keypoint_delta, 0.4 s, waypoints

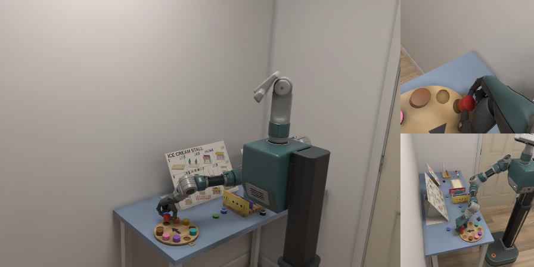R -123 872 1544, 1 100 1, -84 0 55, 16, tips 17 25 107, 18 67 108, 7 45 63, -10 43 56, -22 42 51. Base. Camera 910, 1 28 96, 100 -4 0

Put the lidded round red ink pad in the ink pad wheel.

R499522498487499509512499493t500506497i501491497m500500500r500500500l501499501 B500500500
